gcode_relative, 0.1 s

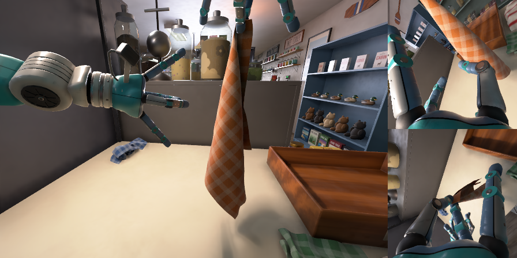R 487 -22 415, 64 -6 -77, -69 40 -61, 0, tips 0 -6 125, 81 0 120, 0 2 126, -75 0 122. L 490 94 274, 51 -84 -19, -86 -52 -3, 34, tips 0 24 123, 96 0 109, 0 -24 123, -96 0 109. Base. Head 9 17. Camera 169 14 316, 94 14 -30, 15 -99 0

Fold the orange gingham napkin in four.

T2 G91 G1 X-2.5 Y6.1 Z-8.8 A-0.6 B-0.1 C-1.3 S34.2
